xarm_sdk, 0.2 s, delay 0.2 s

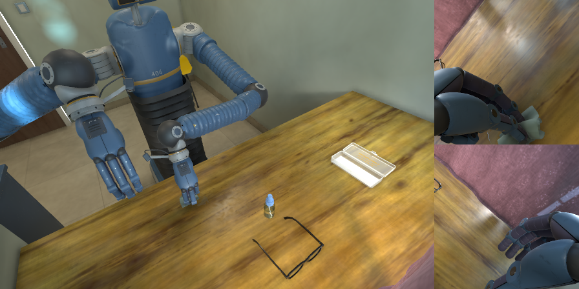R 880 -283 300, 0 0 -100, 100 0 0, 70, tips 15 -1 143, 23 84 142, 6 84 142, -10 85 137. L 785 -157 16, -4 1 -100, -99 10 4, 0, tips 15 -33 144, 23 -48 142, 6 -48 142, -10 -36 57. Camera 1291 -246 660, -70 31 -65, 49 86 -11
right.set_servo_cartesian([879.8, -283.4, 299.9, 179.8, -0.1, 90.1])
right.set_gripper_position(512)
right.move_thumb(14.8, -1.1, 142.5)
right.move_index(23.1, 84.1, 142.2)
right.move_middle(6.0, 83.8, 142.2)
right.move_ring(-10.4, 84.7, 137.2)
left.set_servo_cartesian([785.3, -156.9, 16.4, 177.4, 0.0, -95.6])
left.set_gripper_position(0)
left.move_thumb(14.6, -33.4, 144.2)
left.move_index(23.2, -48.2, 141.9)
left.move_middle(6.1, -48.1, 141.7)
left.move_ring(-9.6, -36.2, 57.5)

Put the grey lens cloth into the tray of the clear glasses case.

right.set_servo_cartesian([880.0, -283.5, 299.7, 179.8, -0.1, 90.2])
right.set_gripper_position(514)
right.move_thumb(14.6, -1.4, 141.9)
right.move_index(23.1, 84.3, 142.2)
right.move_middle(6.0, 83.9, 142.1)
right.move_ring(-10.5, 84.7, 137.2)
left.set_servo_cartesian([804.2, -150.9, 13.6, 177.0, 0.2, -95.7])
left.move_thumb(15.8, -45.2, 143.2)
left.move_index(21.8, -42.5, 139.6)
left.move_middle(5.8, -42.4, 139.1)
left.move_ring(-9.7, -36.2, 57.4)
